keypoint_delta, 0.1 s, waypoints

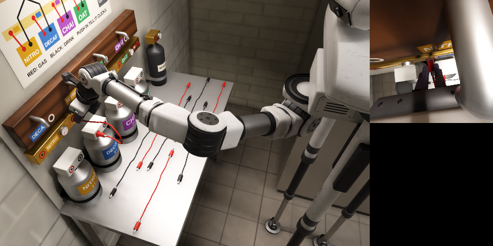R -383 659 662, -49 86 13, 29 2 96, 15. Base. Camera 987, -3 73 69, 100 4 0

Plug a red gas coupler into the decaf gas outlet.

R492501502501499516493498488 B500500499
